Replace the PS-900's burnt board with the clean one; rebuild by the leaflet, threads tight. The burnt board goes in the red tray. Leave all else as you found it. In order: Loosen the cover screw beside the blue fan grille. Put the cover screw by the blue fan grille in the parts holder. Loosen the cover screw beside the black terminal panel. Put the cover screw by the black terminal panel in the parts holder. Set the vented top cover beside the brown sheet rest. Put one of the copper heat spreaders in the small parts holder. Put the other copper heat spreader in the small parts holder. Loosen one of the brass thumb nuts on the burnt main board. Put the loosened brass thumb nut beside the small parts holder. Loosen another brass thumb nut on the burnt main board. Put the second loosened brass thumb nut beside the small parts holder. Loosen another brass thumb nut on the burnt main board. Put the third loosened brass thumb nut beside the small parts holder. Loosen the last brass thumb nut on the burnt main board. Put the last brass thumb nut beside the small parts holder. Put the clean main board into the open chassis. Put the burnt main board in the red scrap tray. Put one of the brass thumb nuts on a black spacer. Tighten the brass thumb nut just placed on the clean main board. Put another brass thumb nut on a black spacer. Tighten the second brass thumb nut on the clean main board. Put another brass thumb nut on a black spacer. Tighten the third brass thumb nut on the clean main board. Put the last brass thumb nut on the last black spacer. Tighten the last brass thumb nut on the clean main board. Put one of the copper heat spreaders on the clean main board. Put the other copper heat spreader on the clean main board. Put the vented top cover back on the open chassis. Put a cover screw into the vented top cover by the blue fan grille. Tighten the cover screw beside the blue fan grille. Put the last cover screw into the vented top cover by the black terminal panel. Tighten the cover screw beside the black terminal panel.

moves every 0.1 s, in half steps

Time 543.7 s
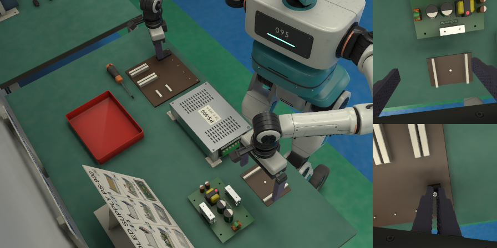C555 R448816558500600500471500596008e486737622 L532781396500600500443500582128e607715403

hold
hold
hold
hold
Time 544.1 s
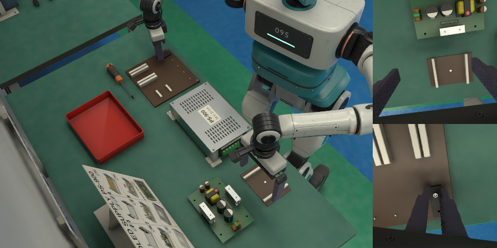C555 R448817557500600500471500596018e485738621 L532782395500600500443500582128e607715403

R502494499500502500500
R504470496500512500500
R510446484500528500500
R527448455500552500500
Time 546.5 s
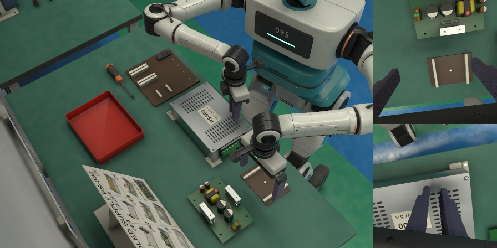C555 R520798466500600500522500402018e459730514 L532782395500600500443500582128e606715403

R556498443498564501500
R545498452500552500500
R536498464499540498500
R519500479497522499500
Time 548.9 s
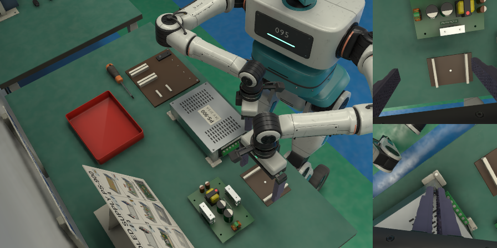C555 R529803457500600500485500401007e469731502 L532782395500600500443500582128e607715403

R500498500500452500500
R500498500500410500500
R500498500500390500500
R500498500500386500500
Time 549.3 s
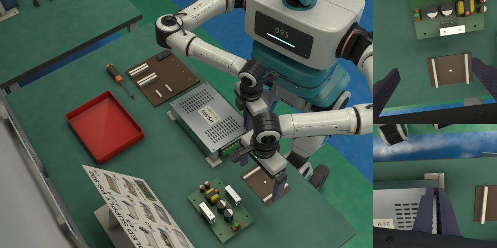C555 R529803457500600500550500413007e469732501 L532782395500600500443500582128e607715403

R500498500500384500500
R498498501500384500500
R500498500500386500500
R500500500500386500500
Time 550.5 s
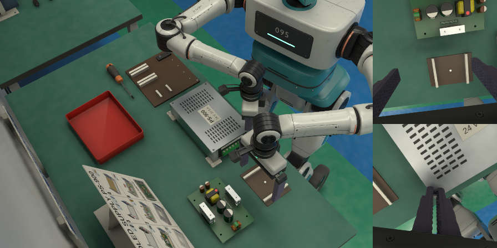C555 R529803457500600500511500599007e469736501 L532782395500600500443500582128e607715403

R500500500500386500500
R500500500500384500500
R498500501500384500500
R498500501500386500500
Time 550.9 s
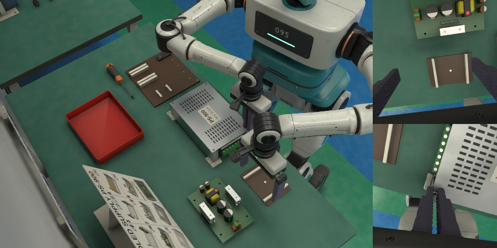C555 R529803457500600500424500565007e469737501 L532782395500600500443500582128e607715403

R498500501500386500500
R498500501500384500500
R500500500500384500500
R500500500500386500500
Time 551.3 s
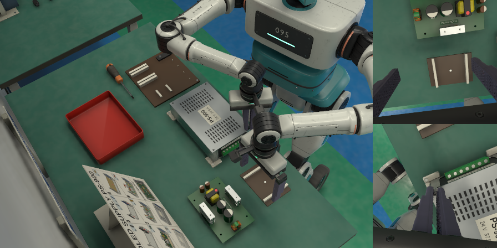C555 R529803457500600500401500484007e469737501 L532782395500600500443500582128e607715403

R500500500500386500500
R498500501500400500510e500496500
R500500500500482500508
R500500500500570500500
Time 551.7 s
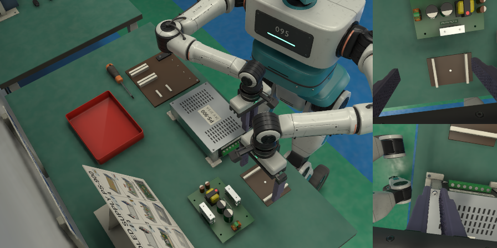C555 R529803457500600500418500443016e469737501 L532781396500600500443500582128e606714403

R500500500500612500500
R500500500500620500500
R500500500500620500500
R500500500500620500500
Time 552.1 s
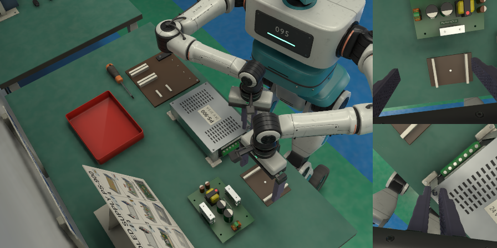C555 R529803457500600500407500536015e469737501 L532782396500600500443500582128e607714403

R500500500500618500500e497490504
R500500500500618500500 Le498504501
R500498500500620500500
R500498500500620500500
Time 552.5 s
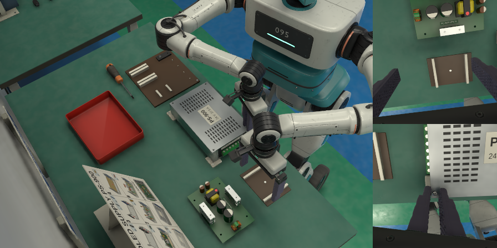C555 R529802457500600500470500595015e469734501 L532781396500600500443500582128e606715403

R500502500500618500500
R499500498500618500500
R500500500499620498500
R500500500499620498500
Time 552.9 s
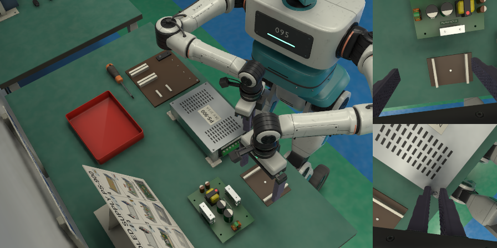C555 R529803457500600500556500583015e469734502 L532782395500600500443500582128e607715403

R500500500500618500500
R500500500500618500500
R502500499500620500500
R500500500500620500500
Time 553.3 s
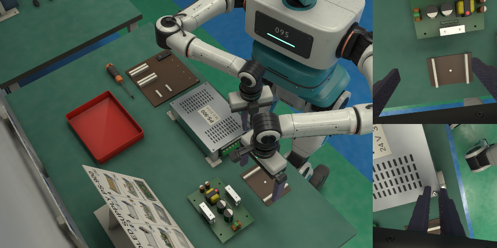C555 R529803457500600500598500519015e469733502 L532782395500600500443500582128e607715403

R500500500500618500500
R501500502500618500500
R501500502500620500500
R500500500500620500500
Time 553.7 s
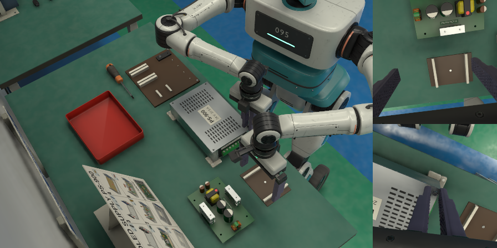C555 R529803457500600500568500427015e469732502 L532782395500600500443500582128e607715403

R500500500500618500500
R500500500500618500500
R500500500500620500500
R500500500502612499485
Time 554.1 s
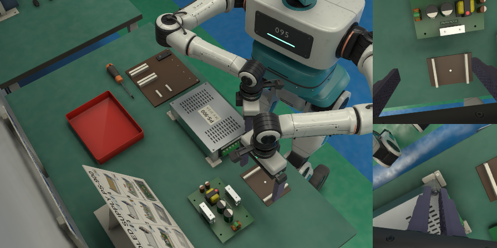C555 R529803457500600500486500401015e469731502 L532782395500600500443500582128e607715403

R500500500502570499500
R500500500500526500500
hold
hold
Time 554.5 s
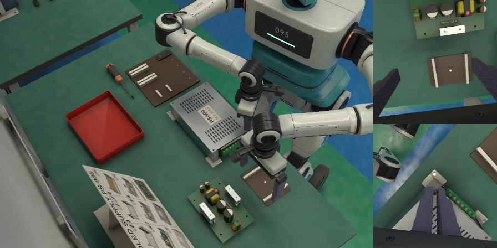C555 R529803457500600500465500406007e469730502 L532782395500600500443500582128e607715403

hold
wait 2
R500500500500450500500
R500500500500400500500
R500500500500382500500
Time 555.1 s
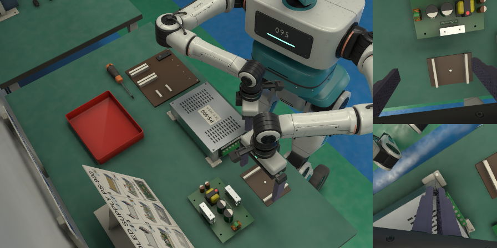C555 R529803457500600500490500400007e469731502 L532782395500600500443500582128e607715403

R500500500500380500500
R500500500500380500500
R500500500500382500500
R500500500500382500500
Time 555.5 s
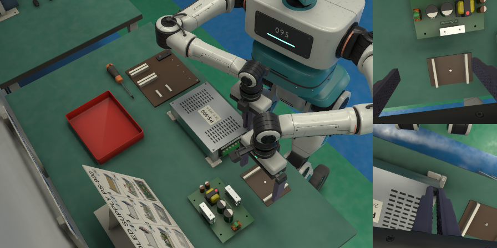C555 R529803457500600500579500439007e469733501 L532782395500600500443500582128e607715403

R500500500500380500500
R500500500500380500500
R500500500500382500500
R500500500500382500500
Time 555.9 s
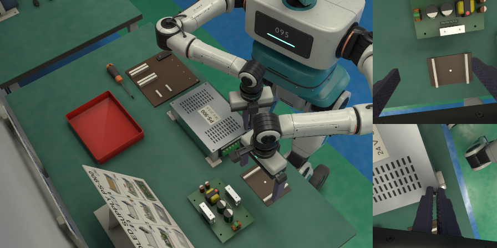C555 R529803457500600500597500524007e469734501 L532782395500600500443500582128e607715403

R500500500500380500500
R500500500500380500500
R500500500500380500500
R500500500500382500500
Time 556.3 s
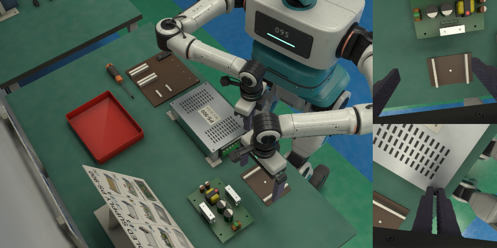C555 R529803457500600500541500591007e469735501 L532782395500600500443500582128e607715403

R500500500500382500500
R500500500500380500500
R500500500500380500500
R500500500500380500500
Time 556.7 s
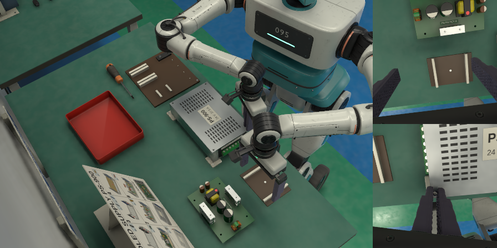C555 R529802457500600500465500594007e469736501 L532782395500600500443500582128e607715403

R500500500500382500500
R500500500500382500500
R500500500500380500500
R500500500500380500500
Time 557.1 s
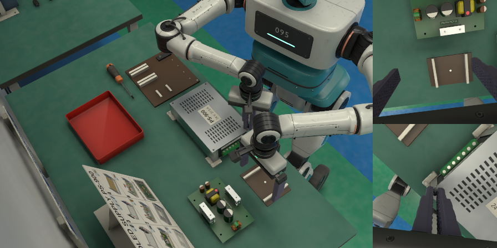C555 R529802457500600500402500520007e469737501 L532782395500600500443500582128e607715403

R500500500500380500500
R500500500500382500500
R500500500500398500510
R500502500500480500508e500494500
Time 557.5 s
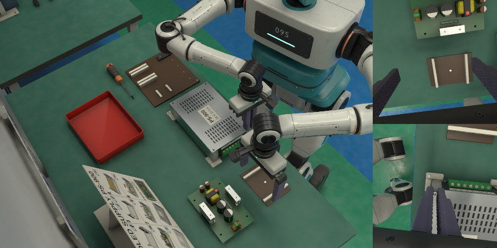C555 R529802457500600500420500440007e469738501 L532782395500600500443500582128e607715403

R500502500500570500500
R500502500500612500500
R498502501500618500500
R500500500500618500500
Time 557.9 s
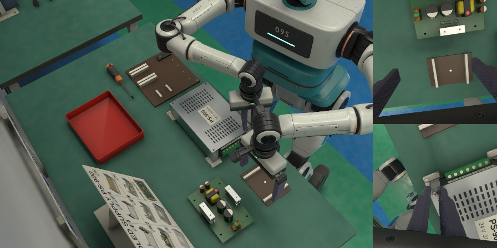C555 R529803457500600500400500503015e468737502 L532782395500600500443500582128e607715403

R500498500500620500500
R500498500500620500500
R500500500500620500500
R500500500500620500500
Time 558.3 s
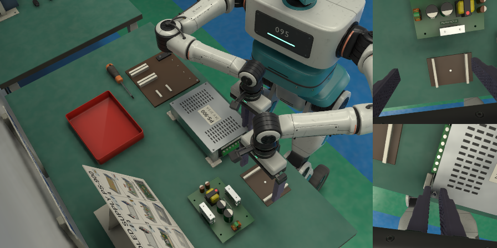C555 R529803457500600500440500580015e469736501 L532782395500600500443500582128e607715403

R500500500500618500500e502490499
R500500500500618500500
R500500500499620498500
R500500500499620498500
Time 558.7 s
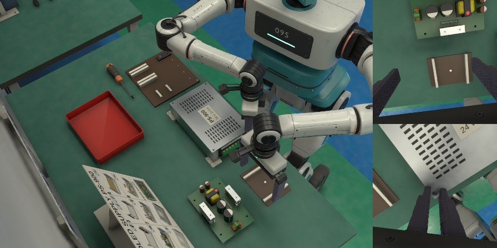C555 R529803457500600500526500597015e469735501 L532782395500600500443500582128e607715403

R500500500500618500500
R500500500500618500500
R500500500500620500500
R500500500500620500500
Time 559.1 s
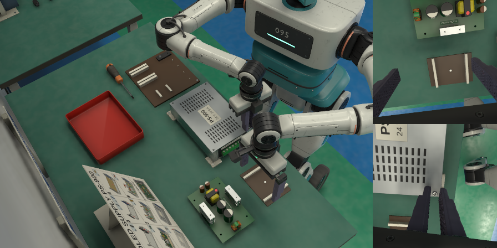C555 R529803457500600500592500540015e469734502 L532782395500600500443500582128e607715403

R500500500500618500500
R500500500500618500500
R500500500500620500500
R500500500500620500500
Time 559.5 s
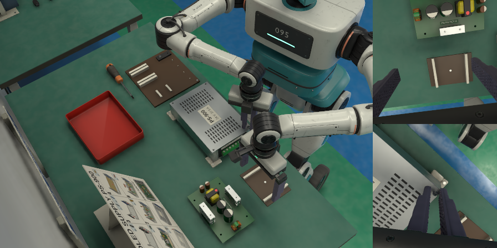C555 R529803457500600500588500453015e469733501 L532782396500600500443500582128e606715403

R500500500500618500500
R500500500500618500500
R500500500500620500500e502488499
R500500500500620500500
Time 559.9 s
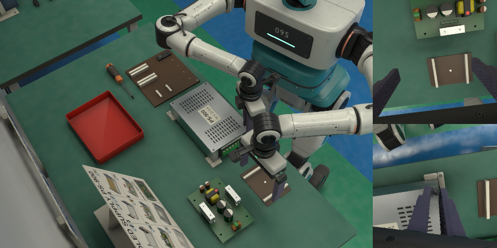C555 R529803457500600500530500405015e469732502 L532782396500600500443500582128e606715403

R500500500500610500485
R500500500500570500500
R500500500500526500500
hold
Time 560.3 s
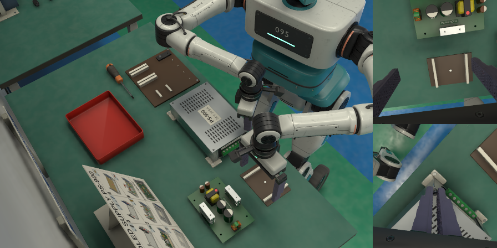C555 R529803457500600500465500406008e469731502 L532782396500600500443500582128e606715403

hold
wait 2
R500500500500450500500
R500500500500400500500
R500500500500382500500
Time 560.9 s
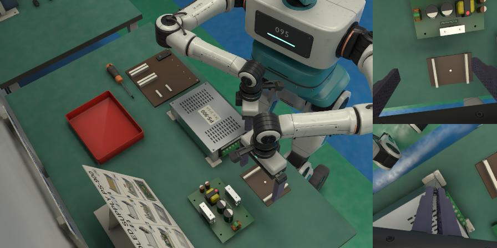C555 R529803457500600500491500400008e469732502 L532782395500600500443500582128e607715403

R500500500500382500500
R500500500500382500500
R500500500500380500500
R500500500500380500500
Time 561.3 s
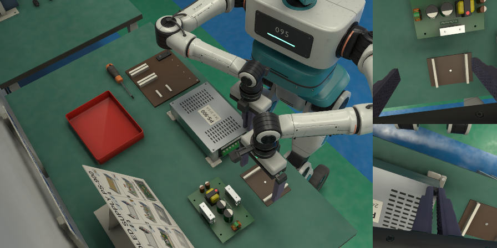C555 R529803457500600500572500430008e469733501 L532782395500600500443500582128e607715403

R500500500500382500500
R500500500500382500500
R500500500500380500500
R498500501500380500500
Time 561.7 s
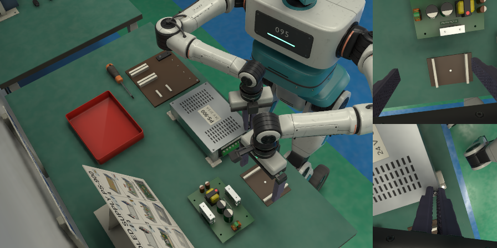C555 R529803457500600500599500513008e469734501 L532782395500600500443500582128e607715403

R498500501500380500500
R498500501500382500500
R498500501500382500500
R498500501500380500500
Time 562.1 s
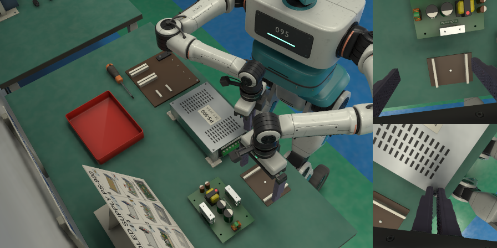C555 R530802457500600500542500591008e469735501 L532782395500600500443500582128e607715403

R498500501500380500500
R498500501500382500500
R498500501500382500500
R498500501498380501500
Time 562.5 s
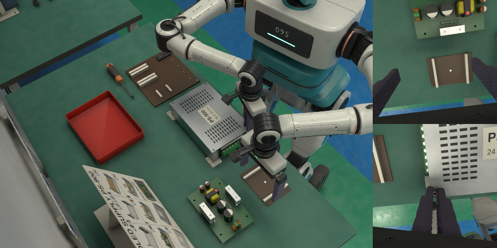C555 R530802457501600500455500589008e468736502 L532782395500600500443500582128e607715403

R497500499498380501500
R497500499501382502500
R499500498501382502500
R499500498498380501500
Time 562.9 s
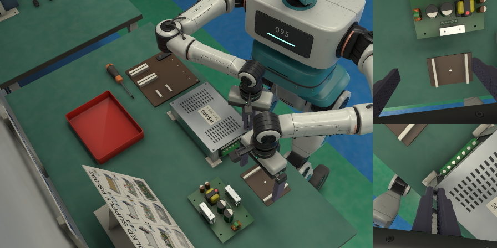C555 R529802457500600500402500520008e469737501 L532782396500600500443500582128e607715403

R499500498498380501500
R499500498498380501500
R499502498500398500510
R500502500500480500507
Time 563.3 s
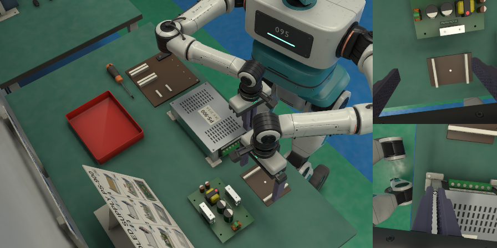C555 R529802457501600500416500446008e468737501 L532782396500600500443500582128e607715403

R500502500498570501500
R500500500500612500500
R500498500500620500500e502488499
R500500500500620500500
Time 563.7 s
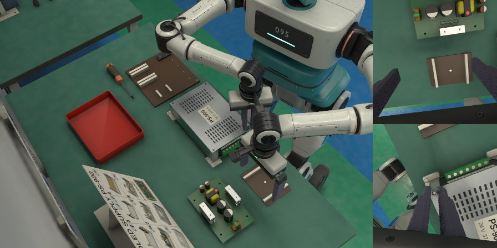C555 R529802457500600500400500492015e468736501 L532782395500600500443500582128e607715403

R500500500500618500500
R500500500502618499500
R500500500502620499500
R502500499500620500500
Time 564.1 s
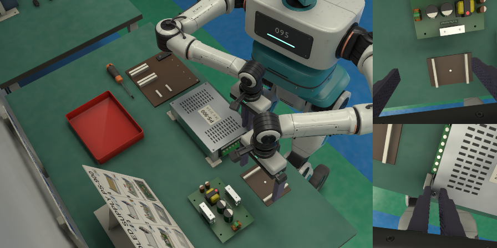C555 R529803457500600500440500580015e469736501 L532781395500600500443500582128e606715403

R502500499498618501500
R500500500500618500500
R500500500499620498500
R500500500500620500500
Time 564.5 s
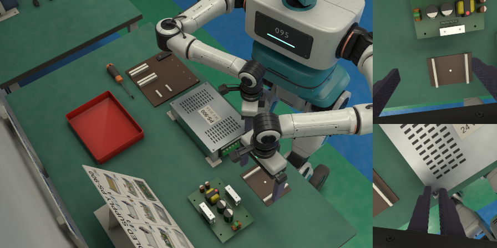C555 R529803457500600500526500597015e469735501 L532782395500600500443500582128e606715403

R498500501500618500500
R500500500500618500500
R500500500500620500500
R500500500500620500500
